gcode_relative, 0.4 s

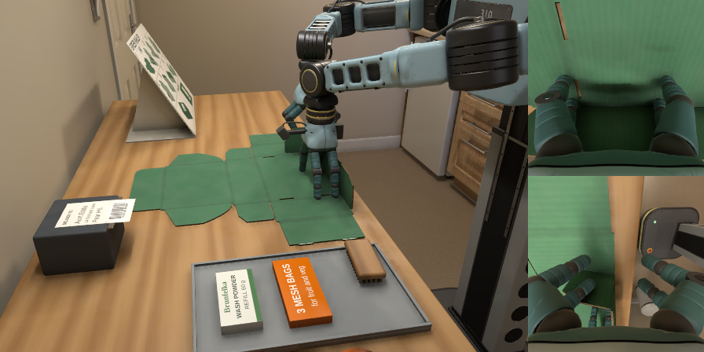R 454 -118 923, -1 0 -100, -100 1 1, 60, tips 19 -38 120, 19 38 120, -19 38 120, -19 -37 120. L 490 85 894, 0 0 -100, -1 -100 0, 112, tips 18 66 131, 19 -67 131, -19 -67 131, -19 66 131. Base. Camera 738 911 1322, -14 -89 -44, -99 16 -2

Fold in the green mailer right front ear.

T1 G91 G1 X-1.3 Y37.5 Z-4.0 A0.0 B0.0 C0.0 S38.9
T1 M100 (thumb) 0.0 10.9 -4.3
T1 M100 (index) 0.0 -16.8 -4.5
T1 M100 (middle) 0.0 -16.0 -4.4
T1 M100 (ring) 0.0 16.9 -4.5
T2 M100 (thumb) 0.0 0.2 -1.1
T2 M100 (index) 0.0 1.1 0.2
T2 M100 (middle) 0.0 1.1 0.1
